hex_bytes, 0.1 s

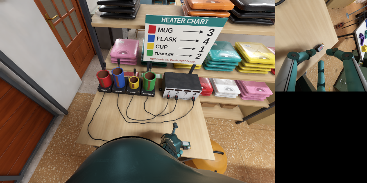R 243 675 122, 70 71 1, 37 -35 -86, 34, tips 0 -25 152, 22 13 152, -22 13 152. Base. Camera 733, 0 80 60, 100 0 0

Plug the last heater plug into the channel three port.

8087F486F800800800C4D800800800800800800800800800800800800
